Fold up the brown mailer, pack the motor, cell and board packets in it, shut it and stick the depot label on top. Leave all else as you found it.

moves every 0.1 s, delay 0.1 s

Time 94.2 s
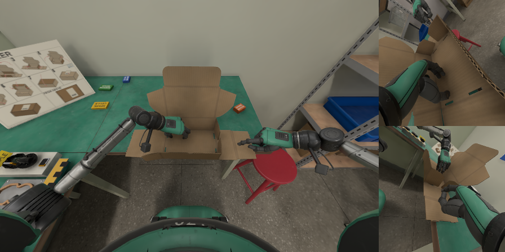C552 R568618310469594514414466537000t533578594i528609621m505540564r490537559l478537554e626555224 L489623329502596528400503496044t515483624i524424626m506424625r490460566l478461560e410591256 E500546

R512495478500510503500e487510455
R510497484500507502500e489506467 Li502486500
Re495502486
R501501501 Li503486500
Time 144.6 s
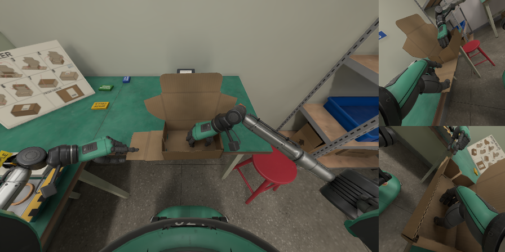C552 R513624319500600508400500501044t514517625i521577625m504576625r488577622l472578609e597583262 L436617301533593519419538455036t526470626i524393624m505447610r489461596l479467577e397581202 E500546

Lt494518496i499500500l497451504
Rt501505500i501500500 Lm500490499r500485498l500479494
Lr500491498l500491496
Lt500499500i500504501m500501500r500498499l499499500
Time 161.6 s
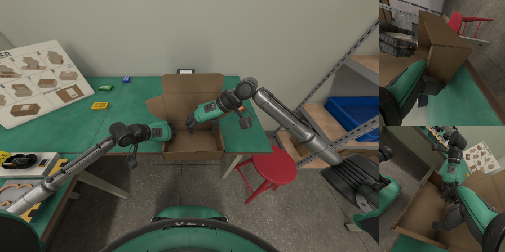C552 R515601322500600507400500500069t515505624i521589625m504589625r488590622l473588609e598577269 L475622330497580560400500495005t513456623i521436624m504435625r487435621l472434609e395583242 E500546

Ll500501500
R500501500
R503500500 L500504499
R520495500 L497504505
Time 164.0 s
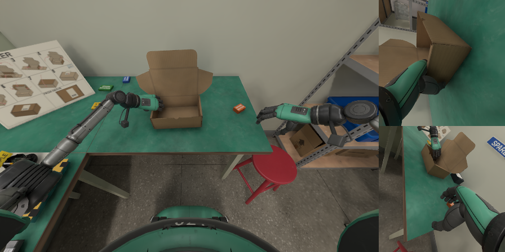C552 R581601326489597520420479556070t515505624i521589625m504589625r488590622l473588610e627552225 L457622372498580560400500497005t513455623i521435624m505435624r487435621l473435609e405580268 E500546

hold
hold
L499501499t502485494i500507498m500506499l500501500
hold
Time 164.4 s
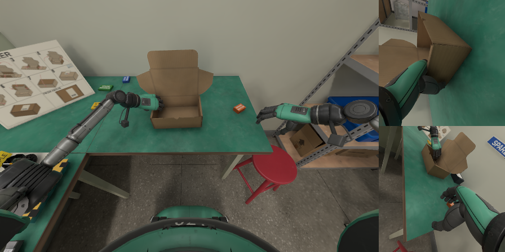C552 R581601326489597520420480556070t515505624i521589625m504589625r488590622l473588610e627552224 L457622372498580560400499497005t513455623i521435624m505435624r487435621l472435609e405580267 E500546

Lt502490496i500505499m500504499r501502500
Lt501498499i500501500m500501499r500501500l500499500
Lt500501500i500499500m500499499r500499500
Lt500501500i500498500m500498500r500498500l500498500
Lt500502500i500498500m500498500r500498500l500497500
Lt501502500i500497500m500497500r500497500l500497500
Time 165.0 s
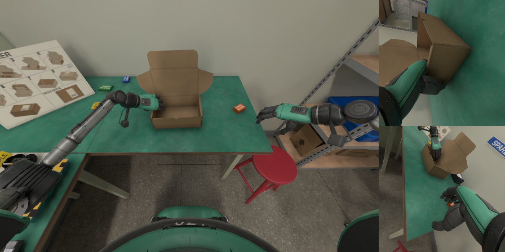C552 R581601326489597520420480556070t515505624i521589625m504589625r488590622l473588610e627552224 L457622372498580560400499497008t513457623i521434625m504433624r487434622l472434609e405580267 E500546

Lt501510500i500493500m500493500r500493500l500493500
Lt501521501i500487501m500487501r500490500l500489500
Lt501525501i500483501m500484501r500485500l500488500
Lt501525500i500481500m500483500r500483500l500484500
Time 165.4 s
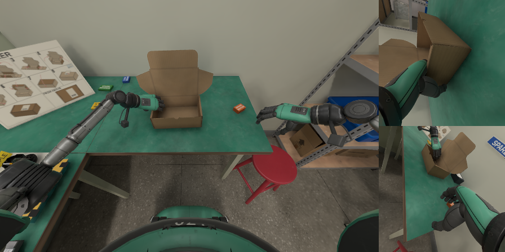C552 R581601326489597520420480556070t515505624i521589625m504589625r488590622l473588610e627552224 L457622372498580560400499497026t514467624i521426625m504426625r487427622l473426609e405580267 E500546

Lt501520500i500484500m500484500r500485500l500487499
Li500491500m500491500l501494499
Li500498500m500497500r500498500l500498499
Li500503500m500502500r500502500
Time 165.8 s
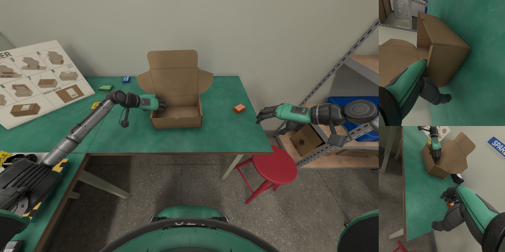C552 R581601326489597520420480556070t515505624i521589625m504589625r488590622l473588610e627552224 L457622372498580560400499497074t515494624i521404626m504406625r487408622l473412609e405580267 E500546

Li500504500m500504500
Li500504500m500504500
Li500504500
hold
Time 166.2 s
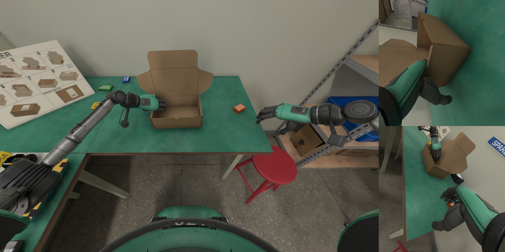C552 R581601326489597520420480556070t515505624i521589625m504589625r488590622l473588610e627552224 L457622372498580560400499497072t515496624i521408626m504409625r487410622l473412610e405580267 E500546

Li500501500
hold
L500494499
L499475496500500500500
L497457493499500499500
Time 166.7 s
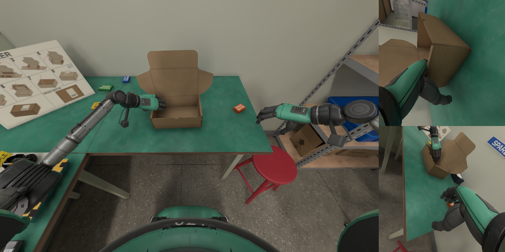C552 R581601326489597520420480556070t515505624i521589625m504589625r488590622l473588610e627552224 L457621372498580560400499497070t515496624i521411626m504410625r487410622l473412610e405580267 E500546

L494450491497497498500
L489454490495494496500
L482467491492491493500
L478480492490489491500
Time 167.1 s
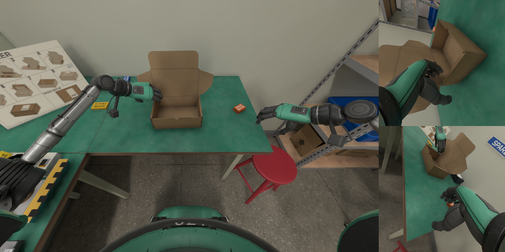C552 R581601326489597520420480556070t515505624i521589625m504589625r488590622l473588610e627552224 L454602368497583556400502492070t515496624i521411626m504410625r487410622l473412610e399574267 E500546

L477486492489488491500
L479489489489487491500
L483493482489487491500
L490497473490488491500
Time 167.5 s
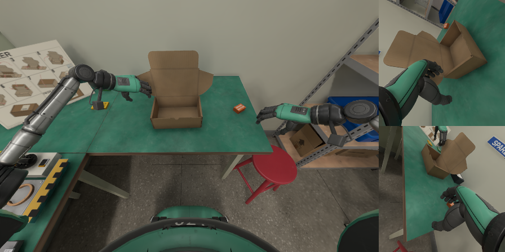C552 R581601326489597520420480556070t515505624i521589625m504589625r488590622l473588610e627552224 L445596364500591542404512474070t515496624i521411626m504410625r487410622l473412610e394571263 E500546

L502502462491490492500
L511507454492491494500
L516509450492492495500
L517510450492492494500
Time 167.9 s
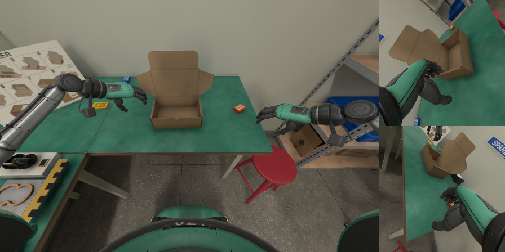C552 R581601326489597520420480556070t515505624i521589625m504589625r488590622l473588610e627552224 L444596348505595530412518456070t515496624i521411626m504410625r487410622l473412610e386570251 E500546

L517511450493493494500
L515510457494494495500
L509505475
L503502492498499499500
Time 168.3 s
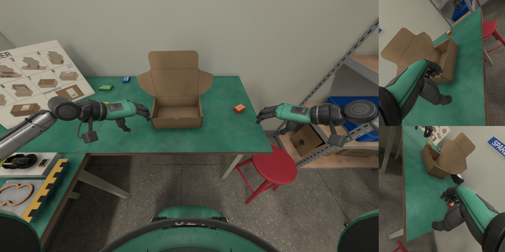C552 R581601326489597520420480556070t515505624i521589625m504589625r488590622l473588610e627552224 L451601327510597521419520445070t515496624i521411626m504410625r487410622l473412610e379563236 E500546

hold
hold
hold
hold
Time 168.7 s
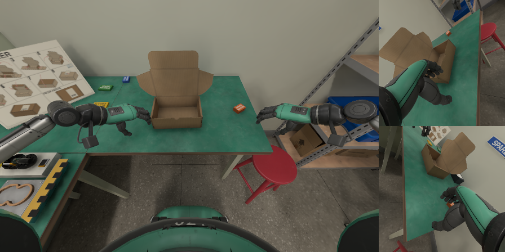C552 R581601326489597520420480556070t515505624i521589625m504589625r488590622l473588610e627552224 L452601325511598519420520444070t515496624i521411626m504410625r487410622l473412610e378562235 E500546

L499499499
L499499499
L500499499
hold
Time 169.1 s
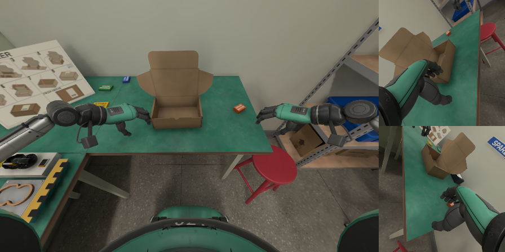C552 R581601326489597520420480556070t515505624i521589625m504589625r488590622l473588610e627552224 L452601325511598519420520444070t515496624i521411626m504410625r487410622l473412610e378561235 E500546

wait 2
B503503500
B510509500
B519516500
B527523499
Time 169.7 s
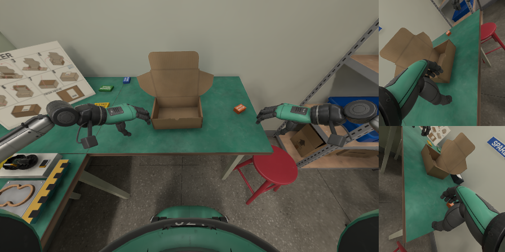C552 R580601326489597520420479556070t515505624i521589625m504589625r488590622l473588610e626552225 L451600325510598520420520444070t515496624i521411626m504410625r487410622l473412610e377561236 E500546

B533529499
B537533499
B539534499
B538533499
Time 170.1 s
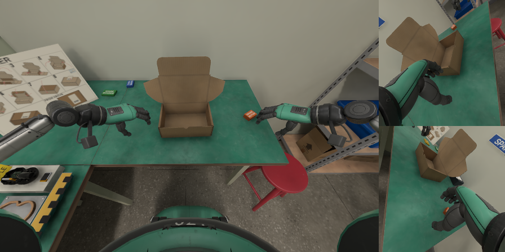C552 R581601326489597520420480556070t515505624i521589625m504589625r488590622l473588610e627552224 L452601324510598519420520444070t515496624i521411626m504410625r487410622l473412610e378561234 E500546

B535531499
B531527499
B524521500
B515514500
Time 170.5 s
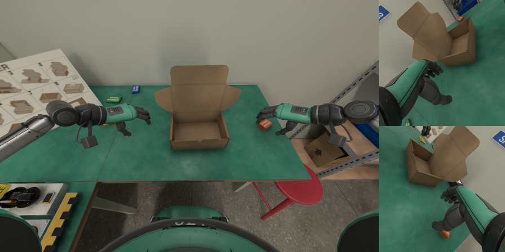C552 R581601326489597520420480556070t515505624i521589625m504589625r488590622l473588610e627552224 L452601324511598519420520444070t515496624i521411626m504410625r487410622l473412610e379561234 E500546

B507506500
hold
hold
hold
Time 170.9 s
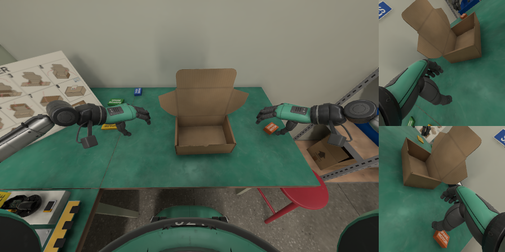C552 R581601326489597520420480556070t515505624i521589625m504589625r488590622l473588610e627552224 L452601324511598519420520444070t515496624i521411626m504410625r487410622l473412610e379561234 E500546

hold
hold
hold
hold
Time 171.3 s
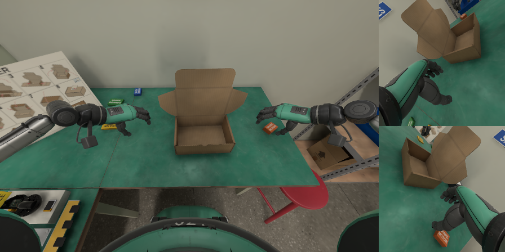C552 R581601326489597520420480556070t515505624i521589625m504589625r488590622l473588610e627552224 L452601324511598519420520444070t515496624i521411626m504410625r487410622l473412610e378561234 E500546

hold
L485499508498491500500t500503500i500497500m500497500r500497500l499494498
L470498516496481500500
L465497519495478500500
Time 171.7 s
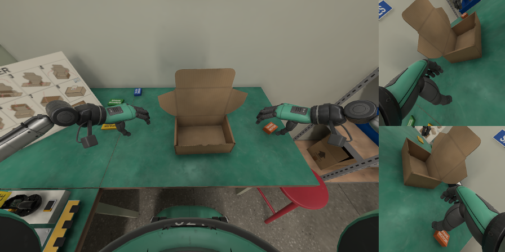C552 R581601326489597520420480556070t515505624i521589625m504589625r488590622l473588610e626552224 L449601326509598519423519440071t515496624i521410626m504410625r487409622l473411609e378561234 E500546

L465497519495478500500l500497499
L464498519495478500500
L464497519496477500500
L464497519496477500500
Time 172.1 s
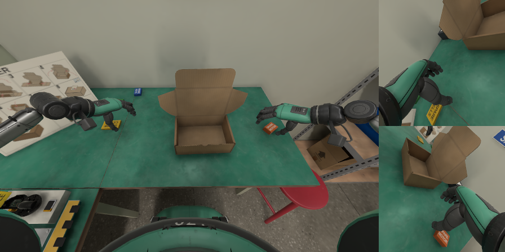C552 R581601326489597520420480556070t515505624i521589625m504589625r488590622l473588610e627552224 L434600334504599513447513416076t515499624i521408626m504407625r487407622l473406607e377559234 E500546

L464498519495478500500
L465498519495478500500
L465499519496478501500
L465506518496479501500
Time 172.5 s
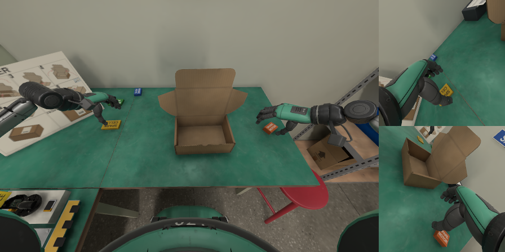C552 R581601326489597520420480556070t515505624i521589625m504589625r488590622l473588610e627552224 L418600342502600506478506403076t515499624i521408626m504407625r487407622l473406607e378560238 E500546

L468516517496481500500
L479531511497487500500
L491540505
L498529501500499501500
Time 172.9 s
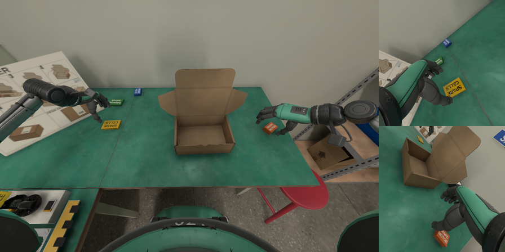C552 R581601326489597520420480556070t515505624i521589625m504589625r488590622l473588610e627552224 L405607349501600500504500400076t515499624i521408626m504407625r487407622l473406607e382565243 E500546

hold
hold
hold
L500509499
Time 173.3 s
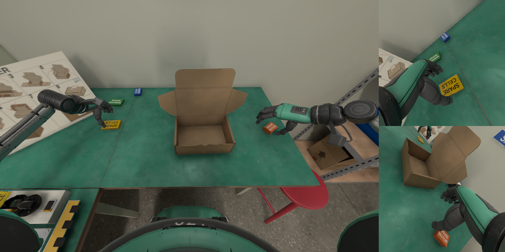C552 R581601326489597520420480556070t515505624i521589625m504589625r488590622l473588610e627552224 L405614349500600500505500400076t515499624i521408626m504407625r487407622l473406607e383568243 E500546

L500519499
L501521499
L501517499
L500513500
